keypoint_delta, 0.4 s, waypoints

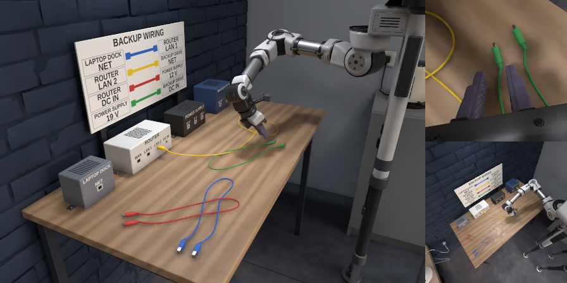R 193 543 1210, 51 82 24, 43 0 -90, 26. Base. Camera 597, 0 43 90, 100 1 0

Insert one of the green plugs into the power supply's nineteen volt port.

R533536504493501508499501511 B500500500
